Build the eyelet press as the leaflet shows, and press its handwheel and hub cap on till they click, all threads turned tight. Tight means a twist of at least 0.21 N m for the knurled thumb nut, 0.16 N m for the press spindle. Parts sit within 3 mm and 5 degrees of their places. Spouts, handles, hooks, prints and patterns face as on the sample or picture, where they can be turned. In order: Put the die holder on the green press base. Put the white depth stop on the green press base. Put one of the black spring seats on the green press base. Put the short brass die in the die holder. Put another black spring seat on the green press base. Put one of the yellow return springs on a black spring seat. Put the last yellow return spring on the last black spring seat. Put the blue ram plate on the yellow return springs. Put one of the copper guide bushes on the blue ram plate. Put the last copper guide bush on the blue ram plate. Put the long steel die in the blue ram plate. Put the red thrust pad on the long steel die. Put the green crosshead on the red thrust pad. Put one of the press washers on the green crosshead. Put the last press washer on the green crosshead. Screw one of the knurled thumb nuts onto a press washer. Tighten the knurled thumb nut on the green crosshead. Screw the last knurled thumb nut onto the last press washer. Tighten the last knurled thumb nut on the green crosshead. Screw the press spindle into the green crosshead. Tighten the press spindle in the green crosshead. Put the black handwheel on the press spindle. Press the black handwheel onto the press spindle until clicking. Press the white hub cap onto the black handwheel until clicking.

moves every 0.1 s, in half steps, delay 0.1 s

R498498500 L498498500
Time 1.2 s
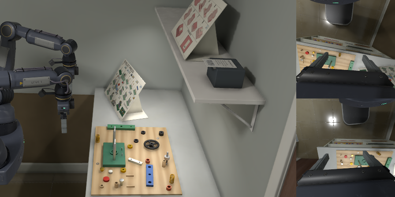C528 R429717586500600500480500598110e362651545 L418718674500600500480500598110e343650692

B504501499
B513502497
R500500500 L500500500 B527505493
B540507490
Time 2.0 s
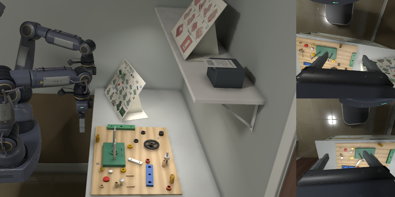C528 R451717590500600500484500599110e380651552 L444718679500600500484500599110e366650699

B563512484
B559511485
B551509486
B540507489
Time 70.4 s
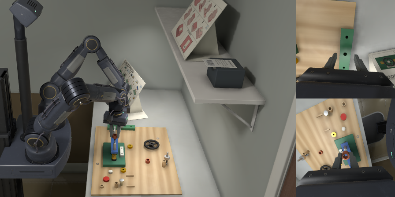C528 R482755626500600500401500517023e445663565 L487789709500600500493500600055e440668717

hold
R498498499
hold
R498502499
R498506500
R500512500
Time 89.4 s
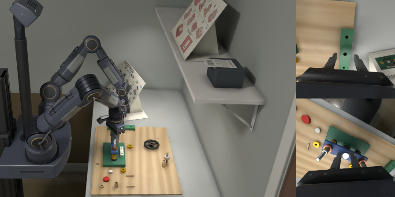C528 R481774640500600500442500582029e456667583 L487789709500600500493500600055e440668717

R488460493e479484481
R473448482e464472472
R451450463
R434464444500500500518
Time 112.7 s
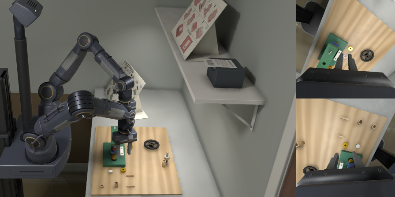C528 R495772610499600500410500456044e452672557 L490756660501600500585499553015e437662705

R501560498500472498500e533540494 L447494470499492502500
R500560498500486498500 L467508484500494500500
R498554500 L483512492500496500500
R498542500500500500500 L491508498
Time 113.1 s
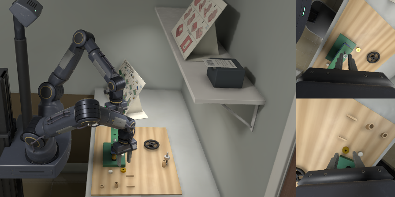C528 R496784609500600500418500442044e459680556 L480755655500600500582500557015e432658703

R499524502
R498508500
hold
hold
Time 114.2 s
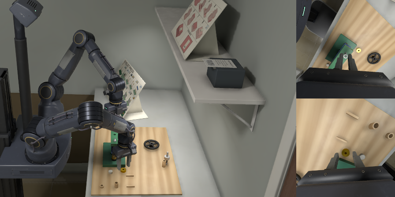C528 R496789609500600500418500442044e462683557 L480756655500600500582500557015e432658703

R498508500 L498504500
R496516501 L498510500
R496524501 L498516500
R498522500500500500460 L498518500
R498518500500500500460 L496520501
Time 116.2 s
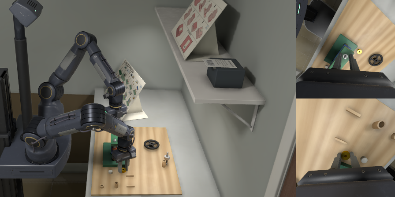C528 R496795609500600500418500442028e464686558 L480761655500600500582500557023e435659702

R498458500 L497478505500494500500
R498440500 L500462515500484500500
R498422500500492500500 L503460534500476500521
R495402505500476500500 L506472556500474500500
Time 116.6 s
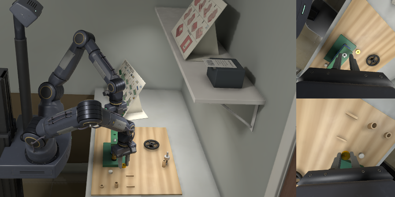C528 R496785609500600500419500442028e461682557 L480756657500600500578500563023e432658703

R491386513500466500500 L508492579500474500500
R485382520500462500500 L509514593500474500500
R476388529500460500500e462468497 L510534595500474500500
R469396539500460500500 L511548590500474500500
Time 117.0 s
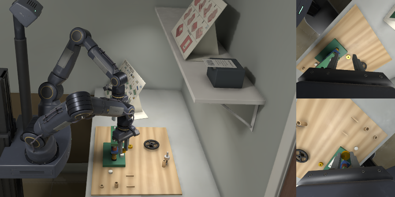C528 R494763612500600500434500425028e451672555 L482756673500600500564500576044e427657709

R462412545500462500500 L507556577502474500500
R457438550500462500500 L505560559502474500500
R462476545498462500500 L503556536500476498500
R469510539500460500500 L501548518500480498500
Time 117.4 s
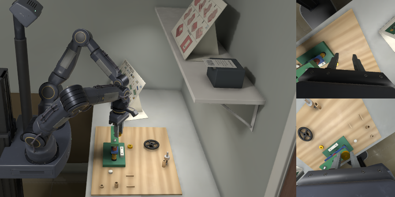C528 R486747621500600500458501409028e446667557 L484768687500600500549500587044e429659713

R480534526500464502500 L499528504500486500500
R487542514500468502500
R493532504500478500500
R496516501
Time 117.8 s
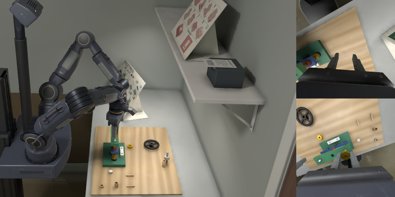C528 R483754626499600500481500402028e450670559 L484773688499600500542500591044e432661713

L498498500
hold
R500498498
R500500498
R498506499
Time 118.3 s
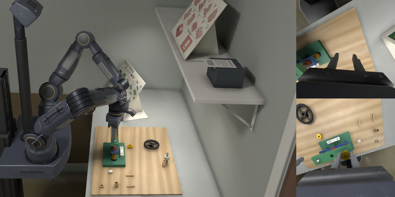C528 R482755626500600500483500401028e451671559 L484773689500600500542500591044e432661713

R498510500
R498512500
R498512500
R498512500
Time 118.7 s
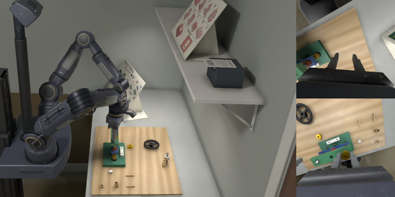C528 R483757626500600500483500401028e452671559 L484773689500600500542500591044e432661713

R498508500
hold
R498500500
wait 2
R498500500500544500500
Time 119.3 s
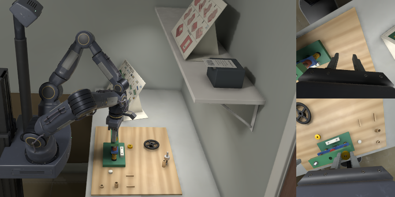C528 R483759626500600500483500401028e453672559 L484773688500600500542500591044e432661713

R498500500500590500500
R498500500500612500500e486480516
R498500500500614500500
R498500500500614500500
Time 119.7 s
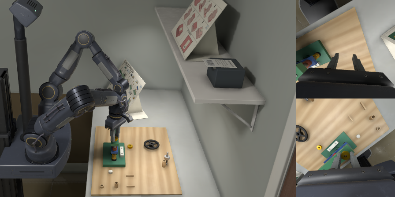C528 R483759626500600500438500421028e451669562 L484773689500600500542500591044e432661713

R498500500500612500500
R498500500500614500500
R498500500500614500500
R498500500500616500500e488484519
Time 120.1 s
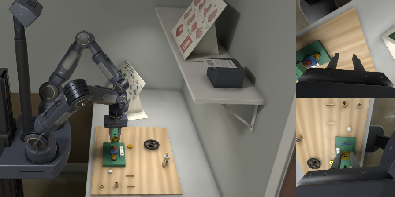C528 R483759626500600500401500489028e447664566 L484773688500600500542500591044e432661713

R498500500500616500500
R498500499500614500500
R498500499500614500500
R498500499500614500500
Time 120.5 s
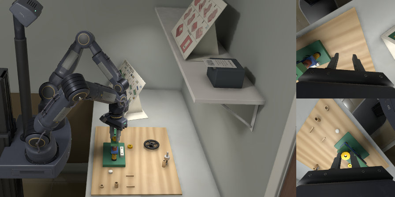C528 R483759626500600500424500565028e444661570 L484773688500600500542500591044e432661713

R498500499500614500500
R498500499500614500500e492492518
R498500499500614500500
R498500499500614500500
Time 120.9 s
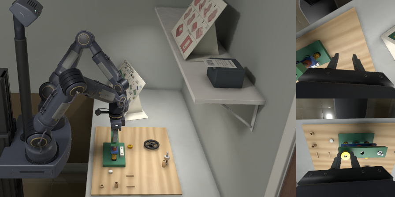C528 R483759626500600500505500600028e441657575 L484773689500600500542500591044e432661713

R498500499500614500500
R498500499500614500500
R498500499500614500500
R498500499500614500500
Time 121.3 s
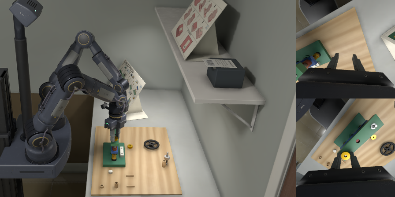C528 R483759626500600500568500573028e438656579 L484773689500600500542500591044e432661713

R498500499500614500510
R498500499500612500507e492496518
R498500499500606500500
R498500499500570500500
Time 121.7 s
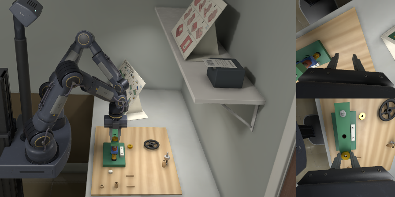C528 R483759626500600500600500502028e436654583 L484773689500600500542500591044e432661713

hold
hold
hold
hold
hold
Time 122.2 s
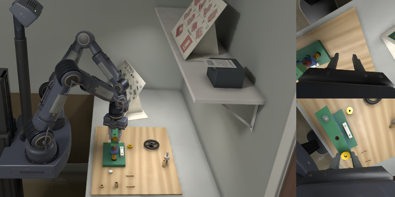C528 R483759626500600500596500471035e435654585 L484773689500600500542500591044e432661713

R498498500500454500500
R498498500500410500500
R498500499500388500500
R498500499500386500500
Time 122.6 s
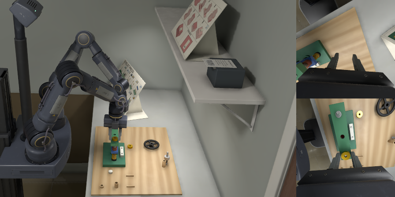C528 R483759626500600500599500511035e436654583 L484773689500600500542500591044e432661713

R498500499500384500500
R498498500500382500500
R498498500500386500500
R500498500500386500500e518514475
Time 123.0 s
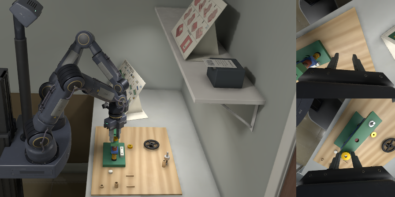C528 R483759626500600500560500580035e438656579 L484773689500600500542500591044e432661713

R500500498500384500500
R500500498500382500500
R498500499500384500500
R496498501500386500500
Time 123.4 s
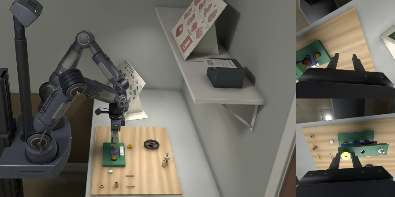C528 R483759626500600500482500598035e441658574 L484773689500600500542500591044e432661713

R498498500500386500500
R498500500500384500500
R498500500500384500500e521520476
R498498500500386500500
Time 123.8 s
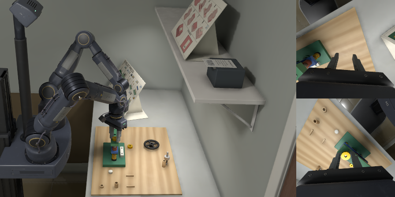C528 R483759626500600500411500545035e445662569 L484773689500600500542500591044e432661713

R498498499500386500500
R498500499500382498500
R498500500500382498500
R498500500500384500500
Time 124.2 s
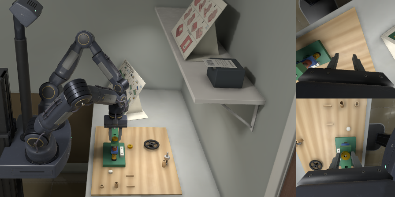C528 R483759626500600500403500476035e447665565 L484773689500600500542500591044e432661713

R498498500500384500500e523528478
R498498499500384500500
R498500499500382500500
R498500500500382500500
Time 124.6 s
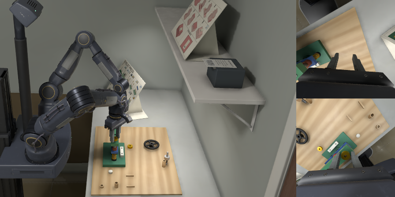C528 R483759626500600500451500413035e451669561 L484773689500600500542500591044e432661713

R498498500500386500500
R498498500500384500465e522534480
R498500500500386500500
R498500500500392500500
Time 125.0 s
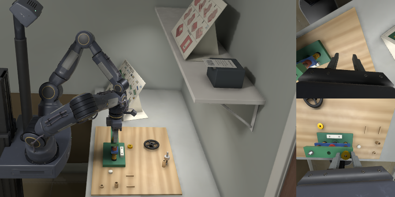C528 R483759626499600500531500405034e455675557 L484773689500600500542500591044e432661713

R498498500502432500500
R498498500502472500500
hold
R498498500500500500500
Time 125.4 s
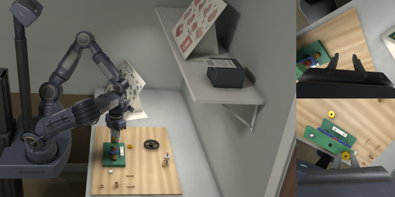C528 R483759626500600500567500425026e457679555 L484773689500600500542500591044e432661713

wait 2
R498498500500544500500
R498498500500586500500
R498498500500608500500e485474514
R498498500500608500500
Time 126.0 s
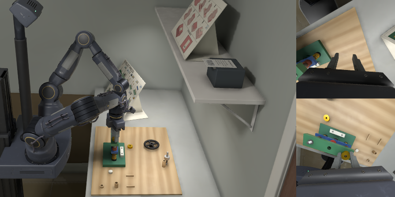C528 R483759626500600500543500409026e456677556 L484773688500600500542500591044e432661713

R498498500500610500500
R498498500500610500500
R498498500500612500500
R498498500500610500500
